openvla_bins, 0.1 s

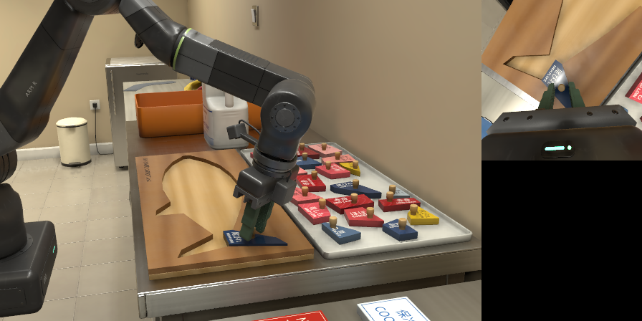R 21 115 886, -23 86 46, 61 -25 76, 27. Base. Camera 417, -2 -95 -30

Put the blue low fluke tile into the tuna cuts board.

128 121 126 128 128 128 63 128 128 128
